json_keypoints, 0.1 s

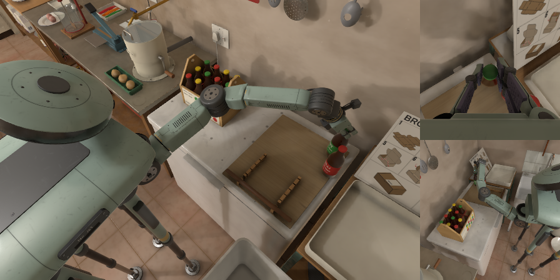R 768 -554 185, 47 -43 -77, -67 -74 0, 27. Base. Camera 42 -525 945, 44 40 -81, 58 -81 -8
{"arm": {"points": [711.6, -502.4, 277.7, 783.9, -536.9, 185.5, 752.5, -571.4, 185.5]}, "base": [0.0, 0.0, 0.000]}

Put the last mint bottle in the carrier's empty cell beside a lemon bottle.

{"arm": {"points": [706.7, -490.7, 309.4, 769.8, -536.0, 217.3, 756.0, -551.0, 217.5]}}
